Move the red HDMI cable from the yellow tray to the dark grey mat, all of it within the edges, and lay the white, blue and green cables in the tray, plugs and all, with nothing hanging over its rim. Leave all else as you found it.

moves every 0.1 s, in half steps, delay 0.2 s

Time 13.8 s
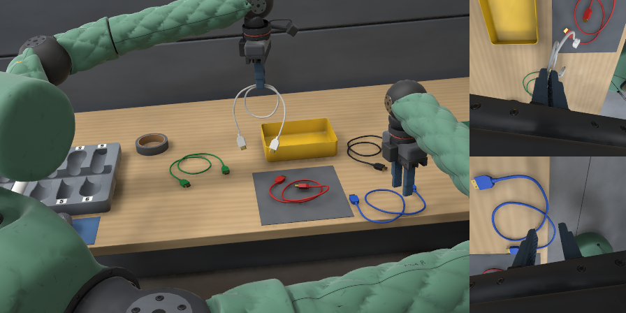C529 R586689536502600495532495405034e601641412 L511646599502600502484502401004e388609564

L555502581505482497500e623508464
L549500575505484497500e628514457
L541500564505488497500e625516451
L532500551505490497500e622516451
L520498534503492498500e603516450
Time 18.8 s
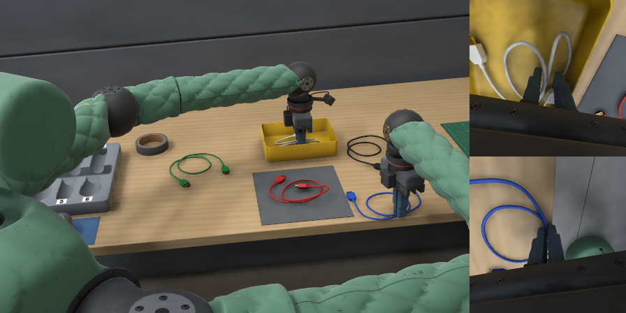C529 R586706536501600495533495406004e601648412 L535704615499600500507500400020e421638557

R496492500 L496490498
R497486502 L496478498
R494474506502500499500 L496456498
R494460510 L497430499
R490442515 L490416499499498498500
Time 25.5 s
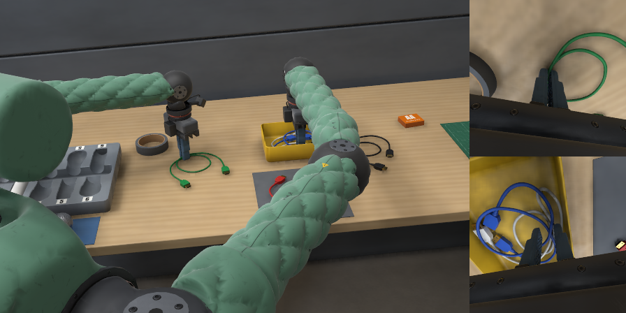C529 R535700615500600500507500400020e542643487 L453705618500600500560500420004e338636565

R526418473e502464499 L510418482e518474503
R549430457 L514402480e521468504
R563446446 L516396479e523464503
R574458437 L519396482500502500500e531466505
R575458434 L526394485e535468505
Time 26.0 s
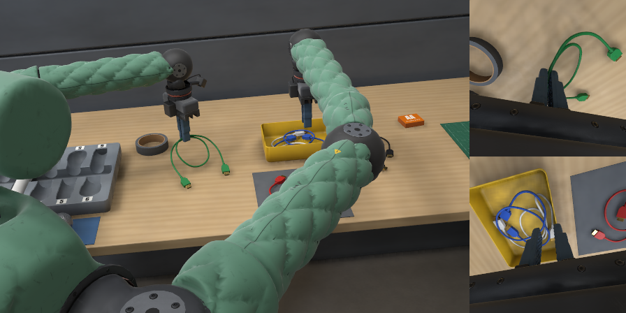C529 R541680610500600500507500400020e550633482 L456687615500600500560500420004e339628565

R577456433 L533400489500506500500e551466507
R573462435 L542414496498508501500e562472507
R573462438 L557422506500512500500e580472509
R563466446 L570434512500516500500
R547474458 L583446518502520499500
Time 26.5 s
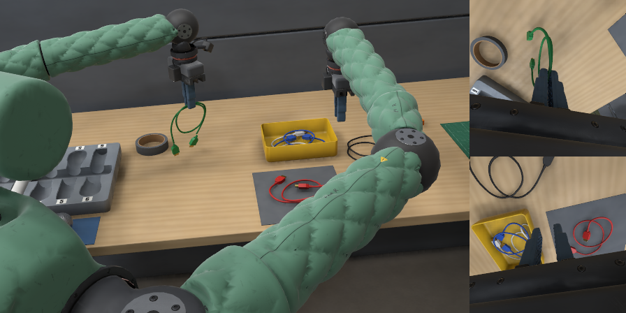C529 R561670593500600500507500400020e568630466 L464661612500600500556500417004e346617565

R529484474 L593460524502522499500
R511492487 L598474528502522499500
L602484530503522498500e634496495
L602492530505522497500
R500496496 L603494529506522499500
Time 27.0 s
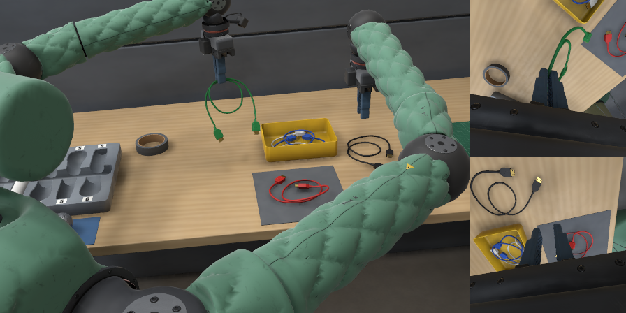C529 R572664585500600500507500400020e576628458 L486649618500600499541499409004e371612566

L603500529506522499500
L603500529505524497500
L591500527505522497500
L583500525505518497500
L565500519506514499500
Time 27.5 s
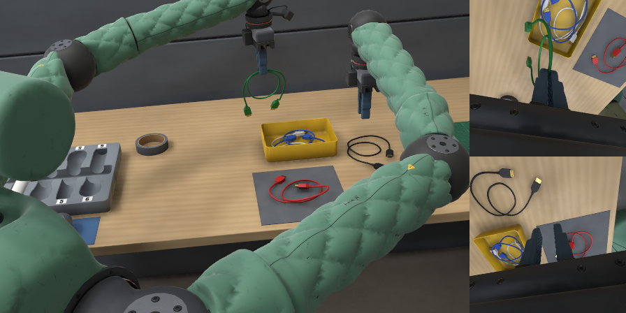C529 R572664584500600500507500400020e576628458 L514648627502600502521501402004e404611561

L547500512504512500500
L527500507
L515500502502504499500
hold
hold
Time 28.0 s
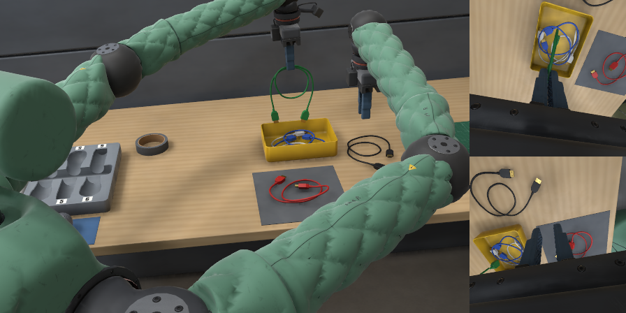C529 R572664584500600500507500400020e576628458 L531649632503600504508503400004e429611552

hold
hold
hold
L495498496
hold
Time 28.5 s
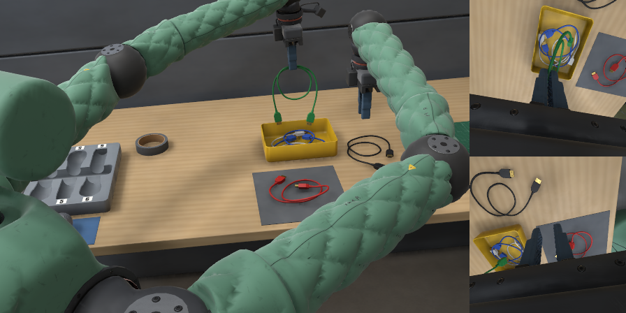C529 R572664584500600500507500400020e576628458 L532649632504600504507504400004e431611551

hold
hold
hold
hold
hold
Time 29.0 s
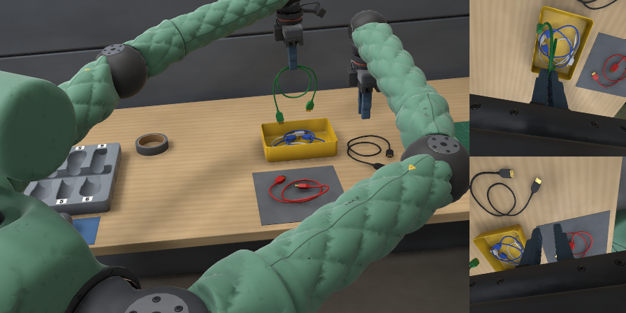C529 R572664584500600500507500400020e576628458 L533649633503600504507504400004e431612551

hold
hold
hold
hold
hold
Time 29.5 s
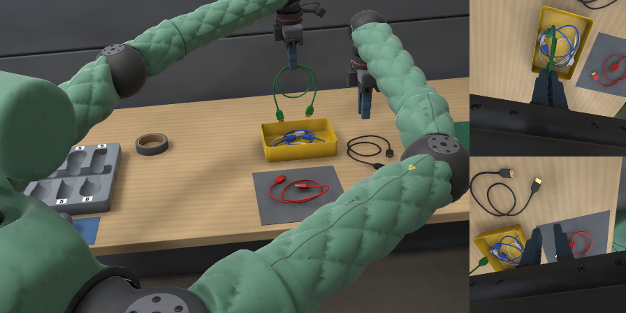C529 R572664584500600500507500400020e576628458 L532649633503600504507504400004e431612551

hold
hold
hold
hold
hold
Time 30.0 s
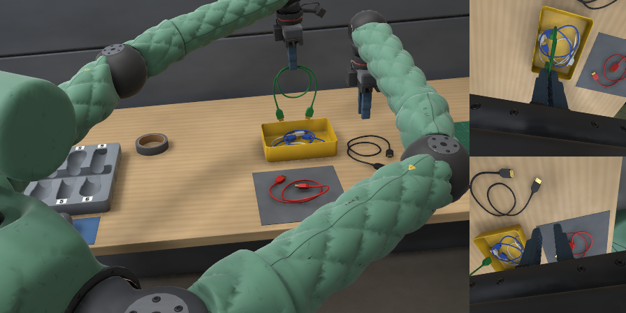C529 R572664584500600500507500400020e576628458 L532649633504600504507504400004e431612551

hold
hold
hold
hold
L493508497
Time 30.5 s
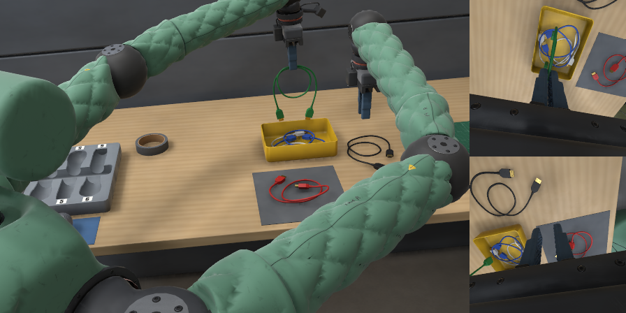C529 R572664584500600500507500400020e576628458 L532649633503600504507504400004e431612551

L495522499
L492546502
L493566504498500501500e549542478
L491584505
L495592499498502501500
L492594486497500502500
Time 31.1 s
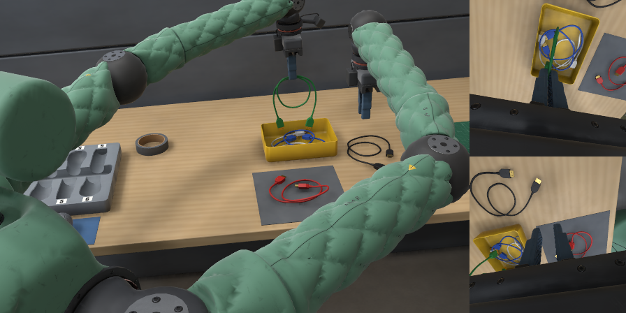C529 R572664584500600500507500400020e576628458 L532661634503600503507503400004e431618552

L495592473495500503500
L496582458e512552500
Re483506519 L498576445497500502500
L500564442498500501500e498548504
L503556442e501550502
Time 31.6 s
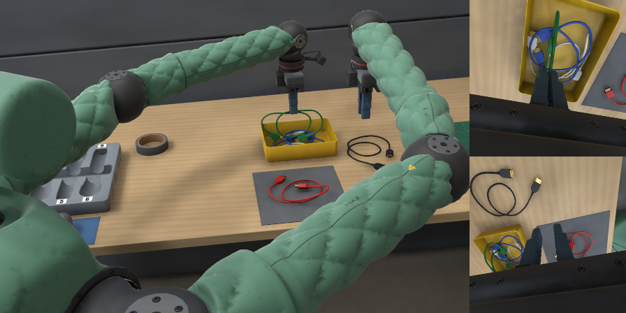C529 R572664584500600500507500400020e576628458 L532684630501600501507501400004e427628555

L500562449
R498498501 L500542465
L499526475
L499516482
L497504490
